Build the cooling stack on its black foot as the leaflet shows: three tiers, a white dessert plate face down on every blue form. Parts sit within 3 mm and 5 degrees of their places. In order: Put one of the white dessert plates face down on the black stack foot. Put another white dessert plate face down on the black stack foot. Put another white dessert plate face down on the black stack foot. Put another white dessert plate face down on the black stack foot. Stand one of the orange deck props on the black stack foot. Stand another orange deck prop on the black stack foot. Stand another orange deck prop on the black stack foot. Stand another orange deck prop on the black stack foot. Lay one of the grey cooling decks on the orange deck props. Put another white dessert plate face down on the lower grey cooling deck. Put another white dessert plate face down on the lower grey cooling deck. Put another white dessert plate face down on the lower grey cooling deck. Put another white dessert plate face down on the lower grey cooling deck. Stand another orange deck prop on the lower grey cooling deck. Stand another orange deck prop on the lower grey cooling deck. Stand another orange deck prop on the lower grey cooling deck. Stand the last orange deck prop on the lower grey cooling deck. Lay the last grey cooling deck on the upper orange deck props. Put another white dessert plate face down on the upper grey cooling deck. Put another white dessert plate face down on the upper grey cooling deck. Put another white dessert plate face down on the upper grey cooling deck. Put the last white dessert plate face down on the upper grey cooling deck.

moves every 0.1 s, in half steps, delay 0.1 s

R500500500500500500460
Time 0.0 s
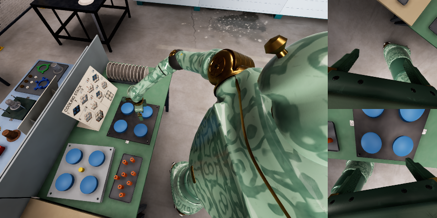C561 R461729369501600501488499599110e516631384 L480717175501600500488500599110e552657172

R500490500500500500460 L500490497
R496478499500498500460 L499478494500502503500
R490458500499488502460 L495456486500506507500
R484436501499478502460 L491430478501512516500
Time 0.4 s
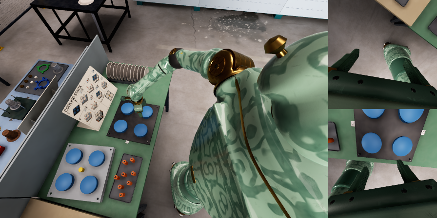C561 R460724369500600500484500599041e517628386 L479712173498600500490500600110e553657170

R479424501499470502483 L489414469500518523500
R477420500499466502500 L488406466501522526500
R477418500499466502500 L487404465501522526500e524474458
R474416501496466502500 L484402465501522526500e521474463
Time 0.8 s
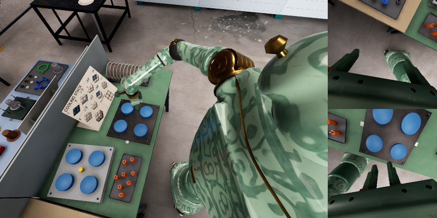C561 R455709369499600500464500593024e517622390 L477694167482598501504499600110e557652162

R474418501496466502500 L484402465502522527500e519472465
R474418501499464502500 L483402462501522528500e517470465
R474418501499464502500 L483402462499524527500e513472470
R474418501499466502500 L485402464499522527500e508474473
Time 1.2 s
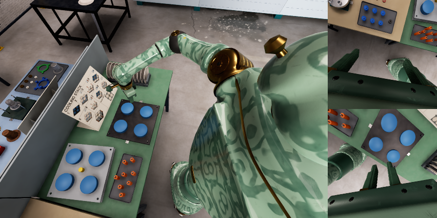C561 R449688369497600497437501578024e516613394 L473670158460592507523502597110e562645153

R473418502498466503500 L485402464502522527500e504476475
R473420499498466503500 L485402464502522527500e499478479
R473418499499466502500 L483404462501520526500e493478480
R473418499499466502500 L485410464499518524500e489478482
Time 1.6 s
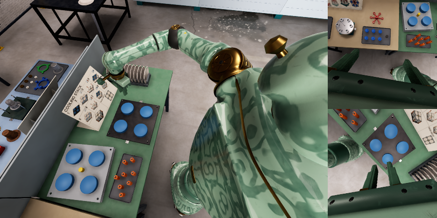C561 R443670369496600494419500559024e513608394 L469648150445582516538507592110e562639148

R474420501499466502500 L490430470501514518500
R474424501499470502500 L493456480501508508500
R477438500499478502500 L496480489500502503500
R484458501499488502500 L499492494
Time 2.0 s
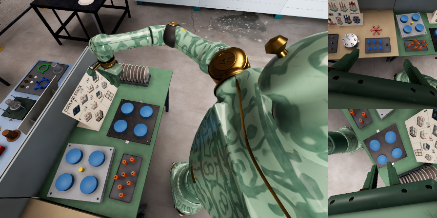C561 R437653369496600492408500539024e508604392 L467637145439577521544511589110e560635144

R492478501
hold
hold
hold
L500500500 B500499500
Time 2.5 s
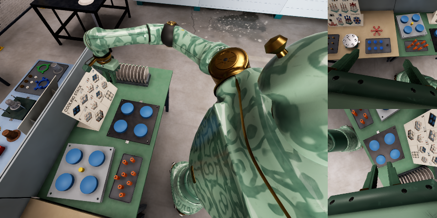C561 R436651370496600492407500537024e507604392 L467637145439577520543511589110e560635144

B499497501
B497495501
B495492502
B494489502
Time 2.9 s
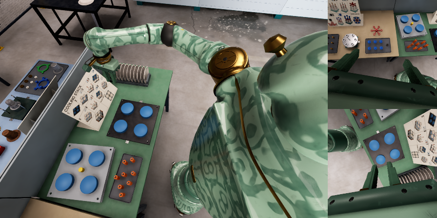C561 R436651371496600492407500537024e508604394 L468637146439577520543511590110e562635147

B493486503
B491483504
B490481504
B489479504
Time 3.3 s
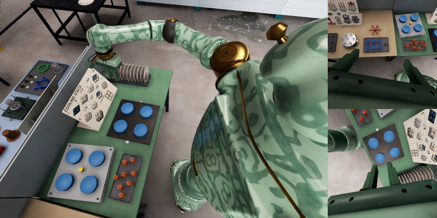C561 R438651377496600492407500536024e509604401 L472637153439577520542511590110e566635154

B488476505
B486474506
B485472506
B485469506
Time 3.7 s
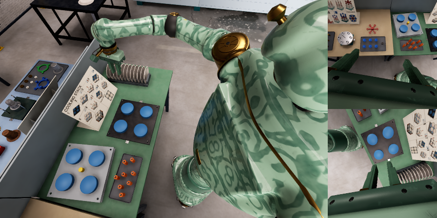C561 R440651386497600492406500535024e512604412 L479637163439577519541511591110e572635167

B484468507
B482466507
B481465507
B481463508
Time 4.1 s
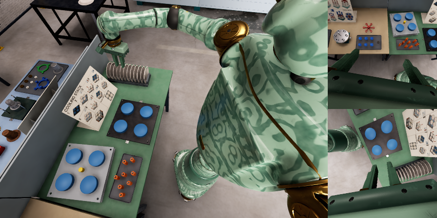C561 R443651397497600492406500533024e514604423 L485637175438577518539511591110e578635178

B481462508
B480461508
B480461508
B479460509
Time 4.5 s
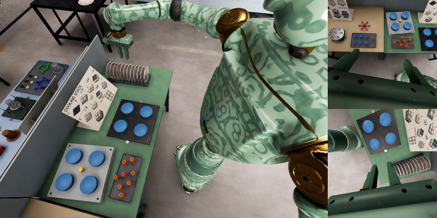C561 R447651412497600492405500531024e517604439 L494637191438577516537511592110e587635196

B479459509
B479459508
B479459508
B479459509
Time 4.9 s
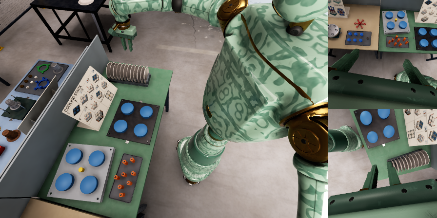C561 R450651430497600492404500528024e520604462 L505637210437577514534511593110e598635221

B479459509
B479460508
B479461508
B480462508
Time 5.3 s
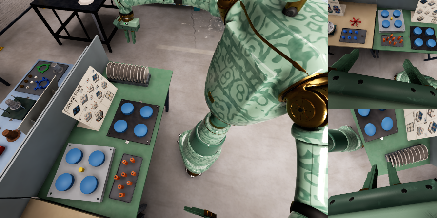C561 R453651446497600492403500526024e522604479 L513637228437577512532511594110e606635241

B481463508
B482464508
B482466507
B483468507
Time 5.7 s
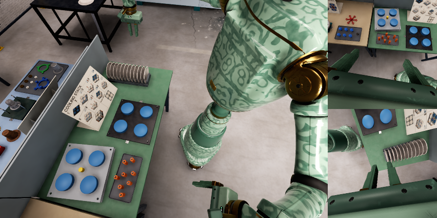C561 R455651459498600491403500523024e523604491 L520637242437577511530511595110e612635255

B484469507
R501498498 B485471506
B486473505
B487475505
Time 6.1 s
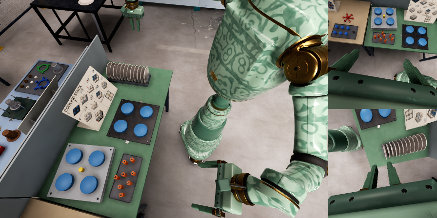C561 R457651473498600491402500521024e524604508 L526637257437577510528511596110e619635274

B488477505
B490480504
B491483504
B492485503
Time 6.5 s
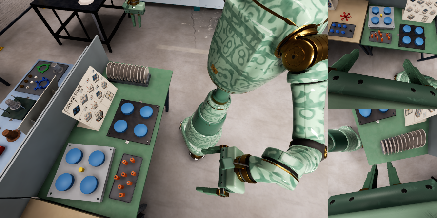C561 R458651481498600491402500520024e524604515 L530637266436577509526511596110e621635282

B494487503
B495490502
B496493501
hold
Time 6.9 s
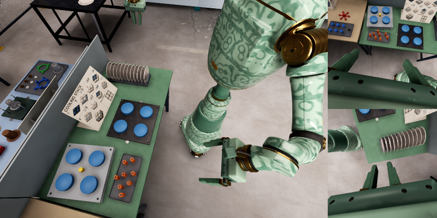C561 R458651486498600491402500519024e524604521 L532637272436577508525511596110e624635288

hold
hold
hold
hold
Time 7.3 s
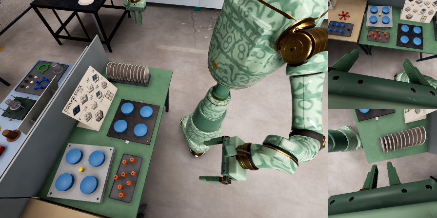C561 R458651486498600492402500519024e524604522 L532637272436577508525511596110e624635289

hold
hold
hold
hold
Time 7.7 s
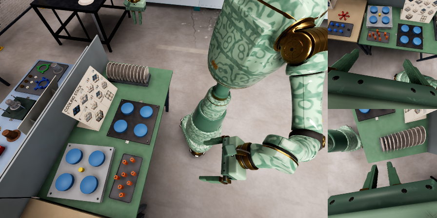C561 R458651486498600491402500519024e524604522 L532637272436577508525511596110e624635289

R500502500 L500502500
R502508501e500508500 L502506501e513494492
R502514501e500516500 L502514501e521492486
R502520501e500522500 L502522501e521498486
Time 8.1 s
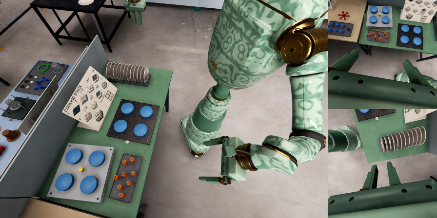C561 R458652486498600491402500519024e524605522 L532638272436577508525511596110e626634288

R500528500e500528500 L500528500e517508488
R500536500e500536500 L500534500e516516489
R500540500e500540500 L500540500e514522491
R500546500e500542500 L502546501e512526494
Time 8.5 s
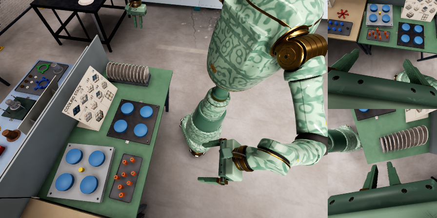C561 R458659486498600491402500519024e524613522 L532646272436577508525511596110e630638286

R500548500e500542500 L500548500e512528497
R502544501e500540500 L500544500e510528497
R500538500e500538500 L501538498e508528496
R500536500e499538502 L503536500e506528495
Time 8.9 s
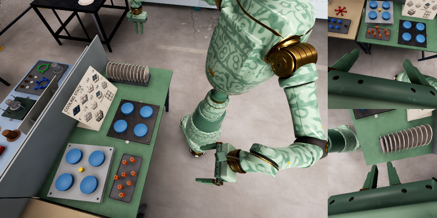C561 R458669486498600491402500519024e524620522 L532655272436577508525511596110e631642285

R500542500e499540502 L502542501e506532495
R502542501e500544500 L500542500e504534495
R502542501e500544500 L500542500e504532495
R501542498e500542500 L500542500e505532496
